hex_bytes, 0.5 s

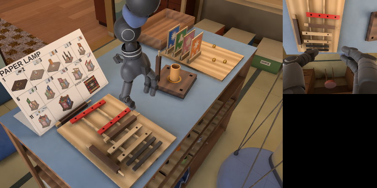R 1 578 611, 14 99 -1, 65 -9 76, 70, tips 0 -47 176, 15 45 178, -15 45 178. Base. Camera 797, 0 68 74, 100 0 0

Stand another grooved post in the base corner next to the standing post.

7AE7479C872DA8F30B8B0800800800800800800800800800800800800
